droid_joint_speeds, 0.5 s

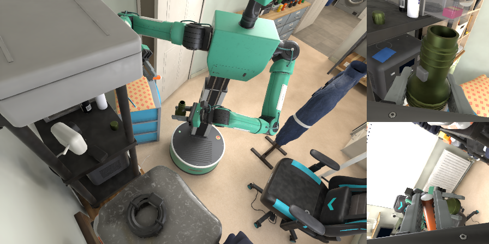R joints 114 109 -94 126 -46 46 16, 444 -401 1468, 65 70 -29, 27 -57 -77, 17. L joints 49 -1 -57 94 -99 53 -34, 474 -280 1298, -16 -94 -29, -98 18 -2, 48. Torso joints 891. Camera 1043 -282 2021, -58 5 -81, -10 99 13

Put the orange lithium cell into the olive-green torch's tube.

[0.28, -0.53, -0.69, -0.20, 1.21, 0.02, -2.08, 1.00, 0.00, 0.00, 0.00, 0.01, 0.00, 0.00, 0.01, 0.65, -0.003]
